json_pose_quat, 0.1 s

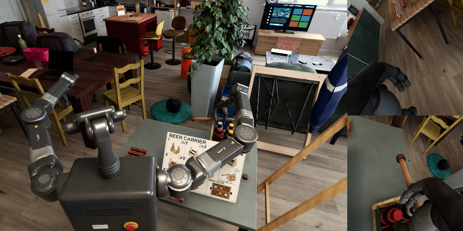R 505 -503 278, -22 -5 -97, 80 56 -21, 33, tips 15 23 125, 24 71 125, 6 70 125, -10 40 66, -21 39 59. L 629 447 304, 0 1 -100, -20 -98 -1, 37, tips 15 -21 125, 24 -73 125, 6 -72 125, -10 -40 66, -21 -39 59. Base. Camera -433 -181 993, 81 -4 -59, -4 -100 1
{"right": {"position": [0.505, -0.503, 0.278], "rotation": [0.086, -0.463, -0.879, 0.072], "gripper": 0.033, "thumb": [0.015, 0.023, 0.125], "index": [0.024, 0.071, 0.125], "middle": [0.006, 0.070, 0.125], "ring": [-0.010, 0.040, 0.066], "little": [-0.021, 0.039, 0.059]}, "left": {"position": [0.629, 0.447, 0.304], "rotation": [0.003, -0.995, 0.100, 0.000], "gripper": 0.037, "thumb": [0.015, -0.021, 0.125], "index": [0.024, -0.073, 0.125], "middle": [0.006, -0.072, 0.125], "ring": [-0.010, -0.040, 0.066], "little": [-0.021, -0.039, 0.059]}, "base": [0.000, 0.000, 0.000]}

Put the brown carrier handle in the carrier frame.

{"right": {"position": [0.514, -0.512, 0.278], "rotation": [0.065, -0.519, -0.849, 0.070], "thumb": [0.015, 0.024, 0.125]}, "left": {"gripper": 0.038, "ring": [-0.010, -0.040, 0.065], "little": [-0.021, -0.039, 0.058]}}
